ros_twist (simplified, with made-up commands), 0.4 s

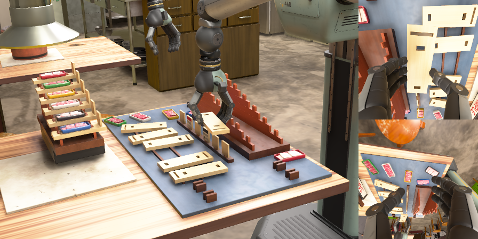R 446 -387 233, -6 26 -96, -98 -22 0, 58, tips 0 -39 145, 23 37 147, 0 37 147, -23 37 147. L 500 95 124, 1 0 -100, 99 -15 1, 45, tips 0 32 144, 23 -30 146, 0 -30 146, -23 -30 146. Base. Camera 1080 1266 616, -36 -87 -35, -92 40 -5

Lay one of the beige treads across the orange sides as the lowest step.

right_twist: {linear: {x: 0.000, y: 0.000, z: 0.000}, angular: {x: 0.00, y: 0.00, z: 0.00}}
right_gripper: {position: 0.058}
right_thumb: {thumb_x: 0.000, thumb_y: 0.000, thumb_z: 0.000}
right_index: {index_x: 0.000, index_y: 0.000, index_z: 0.000}
right_middle: {middle_x: 0.000, middle_y: 0.000, middle_z: 0.000}
right_ring: {ring_x: 0.000, ring_y: 0.000, ring_z: 0.000}
left_twist: {linear: {x: -0.115, y: 0.046, z: 0.023}, angular: {x: -0.02, y: -0.01, z: 1.43}}
left_gripper: {position: 0.030}
left_thumb: {thumb_x: 0.000, thumb_y: 0.000, thumb_z: 0.000}
left_index: {index_x: 0.000, index_y: 0.000, index_z: 0.000}
left_middle: {middle_x: 0.000, middle_y: 0.000, middle_z: 0.000}
left_ring: {ring_x: 0.000, ring_y: 0.000, ring_z: 0.000}
cmd_vel: {linear: {x: 0.000, y: 0.000}, angular: {z: 0.000}}
